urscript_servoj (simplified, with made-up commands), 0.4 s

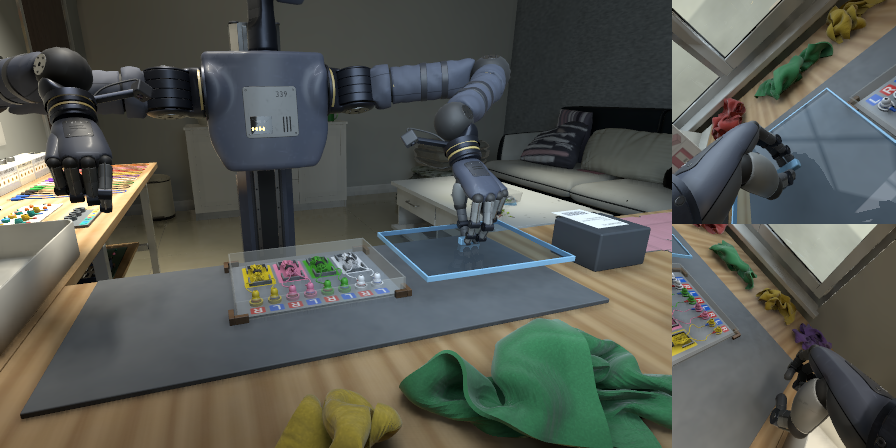R joints 102 82 -97 127 74 -62 35, 463 -301 164, 0 0 -100, 97 26 0, 11, tips 18 28 107, 17 66 108, 6 43 74, -10 40 66, -21 39 60. L joints 106 68 -121 121 52 -53 67, 511 288 73, 0 0 -100, -100 1 0, 7, tips 15 -33 124, 23 -55 125, 7 -55 125, -10 -42 57, -22 -41 51. Torso joints 550. Base. Camera 1110 -147 324, -91 28 -30, 29 96 -2
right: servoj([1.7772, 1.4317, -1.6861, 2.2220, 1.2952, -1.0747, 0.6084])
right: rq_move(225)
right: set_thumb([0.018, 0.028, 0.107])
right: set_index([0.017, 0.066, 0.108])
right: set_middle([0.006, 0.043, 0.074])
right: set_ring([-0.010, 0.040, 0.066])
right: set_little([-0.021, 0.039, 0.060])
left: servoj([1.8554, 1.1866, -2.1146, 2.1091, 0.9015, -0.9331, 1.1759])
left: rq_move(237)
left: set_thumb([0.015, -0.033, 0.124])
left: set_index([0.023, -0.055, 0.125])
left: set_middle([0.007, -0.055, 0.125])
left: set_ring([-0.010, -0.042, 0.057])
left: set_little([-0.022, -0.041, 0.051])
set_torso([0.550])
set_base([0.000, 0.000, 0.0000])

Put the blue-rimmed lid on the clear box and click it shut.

right: servoj([1.7759, 1.4334, -1.6872, 2.2223, 1.2935, -1.0723, 0.6076])
right: set_middle([0.006, 0.044, 0.073])
right: set_little([-0.022, 0.039, 0.060])
left: servoj([1.8661, 1.0135, -2.0816, 2.1769, 0.8983, -1.0573, 1.3714])
left: rq_move(255)
left: set_thumb([0.016, -0.050, 0.118])
left: set_index([0.022, -0.047, 0.122])
left: set_middle([0.006, -0.047, 0.121])
left: set_ring([-0.010, -0.043, 0.056])
left: set_little([-0.021, -0.042, 0.051])
set_torso([0.551])
set_base([0.000, 0.000, 0.0002])
